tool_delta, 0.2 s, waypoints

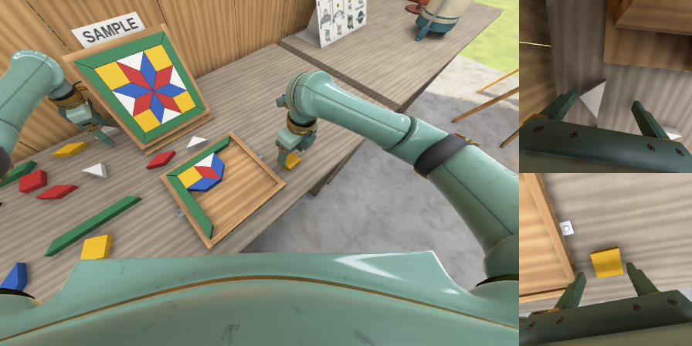R 96 434 302, -1 100 0, 74 1 67, 72. L -535 458 416, 0 100 0, 55 0 -83, 98. Base. Camera 485, 0 88 48, 100 0 0

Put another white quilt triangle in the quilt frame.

R500500500 L500500500500500500460 B500500500
